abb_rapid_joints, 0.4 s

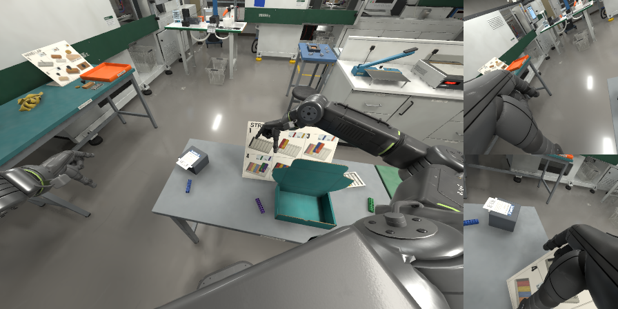R joints 36 74 -36 114 84 -60 20, 471 -281 300, -16 25 -95, 95 30 -8, 60, tips 13 -10 103, 13 89 104, 6 36 62, -8 34 55, -18 33 50. L joints 114 83 -122 131 40 -44 78, 497 276 355, 30 -22 -93, -96 -7 -29, 59, tips 13 10 103, 13 -86 105, 5 -36 62, -9 -34 56, -18 -33 50. Torso joints 909. Base. Head -19 50. Camera 124 -24 725, 61 -21 -77, -33 -95 0
T_ROB_R: MoveAbsJ [35.5,73.7,-36.3,113.7,83.5,-59.8,19.9], vmax, fine, tool0;
T_ROB_R: g_MoveTo 60.2;
T_ROB_R: Set_thumb [12.8,-10.3,103.3];
T_ROB_R: Set_index [12.7,88.7,103.9];
T_ROB_R: Set_middle [5.7,36.3,62.0];
T_ROB_R: Set_ring [-8.0,34.0,55.1];
T_ROB_R: Set_little [-17.6,32.6,50.4];
T_ROB_L: MoveAbsJ [114.4,82.6,-122.1,130.7,40.1,-44.1,77.9], vmax, fine, tool0;
T_ROB_L: g_MoveTo 58.7;
T_ROB_L: Set_thumb [12.7,10.1,103.4];
T_ROB_L: Set_index [13.1,-86.0,104.8];
T_ROB_L: Set_middle [5.0,-36.3,62.1];
T_ROB_L: Set_ring [-8.6,-33.7,55.9];
T_ROB_L: Set_little [-18.1,-33.1,50.1];
Set_torso [909.5];
Set_base [0.0,0.0,0.0];
Set_head [-19.0,50.1];

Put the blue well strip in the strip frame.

T_ROB_R: MoveAbsJ [36.1,55.5,-44.2,117.3,52.0,-64.1,49.4], vmax, fine, tool0;
T_ROB_R: g_MoveTo 60.0;
T_ROB_R: Set_thumb [12.8,-10.2,102.8];
T_ROB_R: Set_index [12.7,88.7,104.0];
T_ROB_R: Set_middle [5.7,36.3,62.1];
T_ROB_R: Set_ring [-8.0,33.8,54.3];
T_ROB_R: Set_little [-17.4,32.6,50.5];
T_ROB_L: MoveAbsJ [114.4,82.7,-122.1,130.9,40.0,-44.1,77.9], vmax, fine, tool0;
T_ROB_L: g_MoveTo 58.6;
T_ROB_L: Set_thumb [12.7,10.2,103.6];
T_ROB_L: Set_index [13.0,-88.9,103.7];
T_ROB_L: Set_middle [5.0,-37.1,61.4];
T_ROB_L: Set_ring [-8.7,-33.5,55.1];
T_ROB_L: Set_little [-17.9,-33.1,50.2];
Set_base [0.1,-0.3,0.0];
